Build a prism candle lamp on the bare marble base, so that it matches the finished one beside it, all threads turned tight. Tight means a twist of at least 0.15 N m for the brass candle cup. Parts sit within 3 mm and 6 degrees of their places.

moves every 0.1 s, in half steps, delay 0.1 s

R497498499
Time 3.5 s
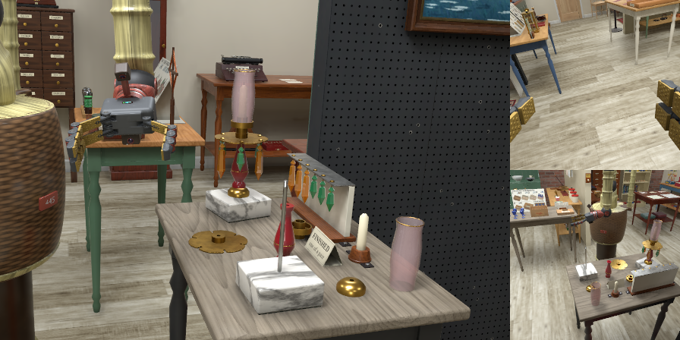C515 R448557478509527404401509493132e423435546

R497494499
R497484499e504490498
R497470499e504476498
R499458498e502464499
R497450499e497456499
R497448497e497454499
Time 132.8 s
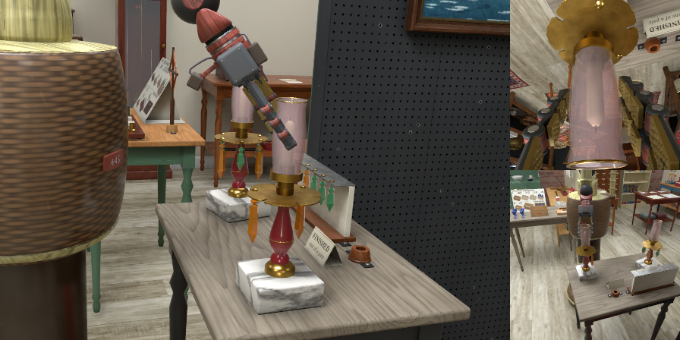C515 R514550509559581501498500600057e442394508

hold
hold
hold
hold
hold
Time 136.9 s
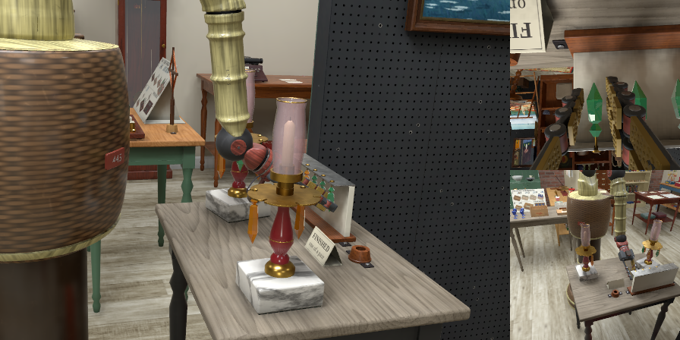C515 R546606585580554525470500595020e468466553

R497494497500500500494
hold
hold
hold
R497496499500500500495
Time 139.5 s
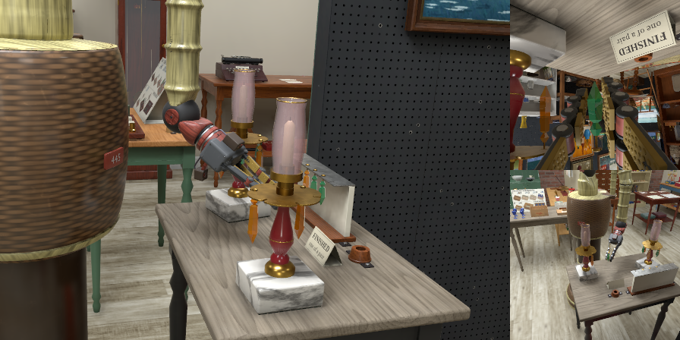C515 R512593546575555463544499590017e453450564

R470484445500530500500
R481486454500522500500
R493490461498514501500
R502494466
R503496477
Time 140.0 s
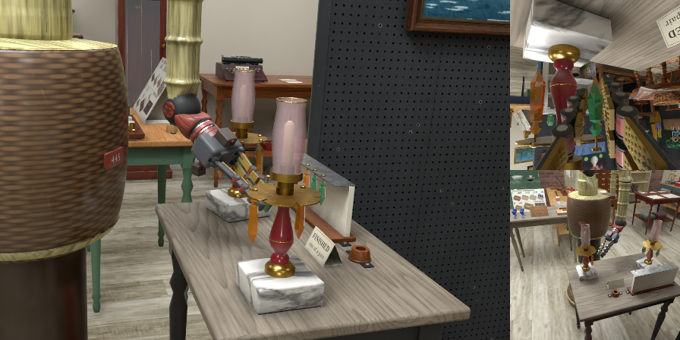C515 R507589532565555447564500577017e455447561

hold
hold
hold
hold
R502498486
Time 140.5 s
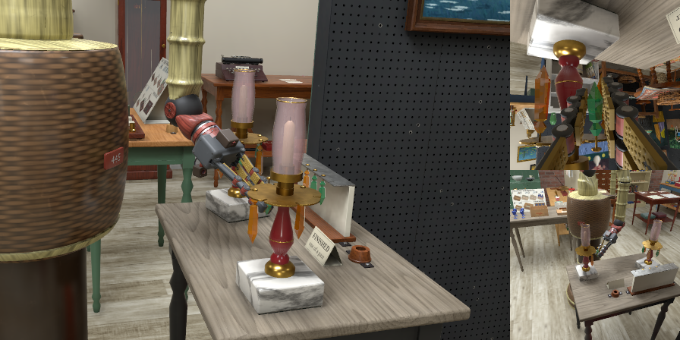C515 R507589530565554446564500577017e455447561

R504498476
R505498473
R505496478
R504498480
R504498485
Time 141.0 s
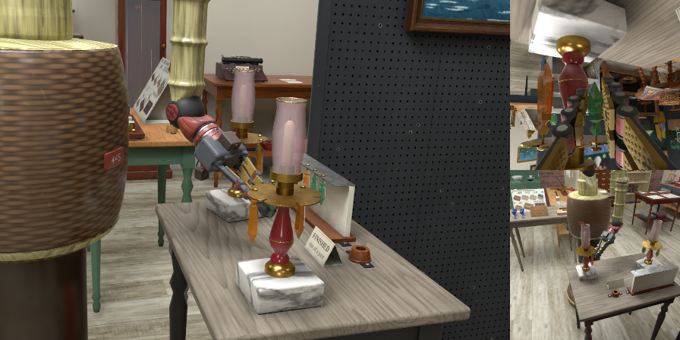C515 R508589525564555446564500577017e457447557

R502498490499502498500
hold
R497498499
hold
hold
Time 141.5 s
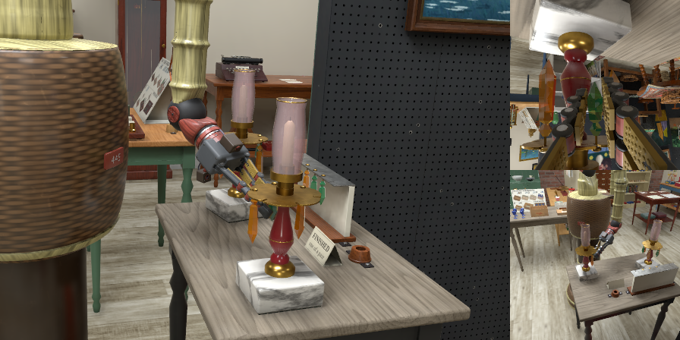C515 R509590524564554446564500576017e458448556

hold
R499500498500500500512
hold
R497500499
hold
hold
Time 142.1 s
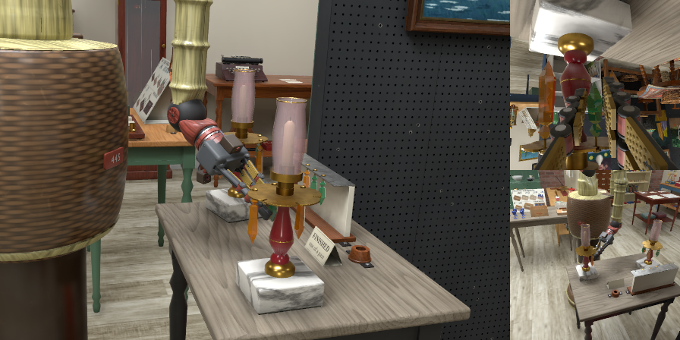C515 R509591523564554446564500576026e459449556

hold
hold
hold
R479494512
R464494528502498499503
R466496540502494499500
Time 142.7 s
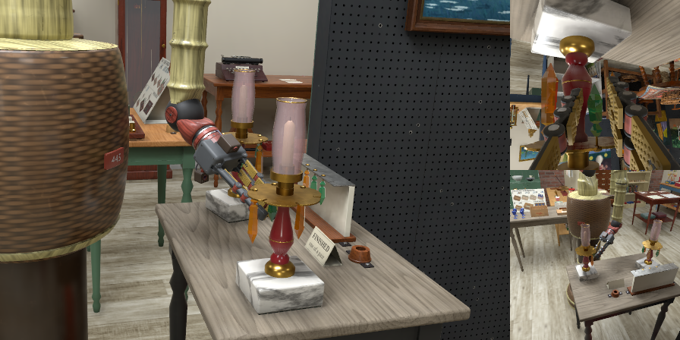C515 R506590526565554446564500577029e456448559

R478500543501488502500
R497504550501478502500
R512506554501468502500
R522508558501462502500
R524508557502460504500
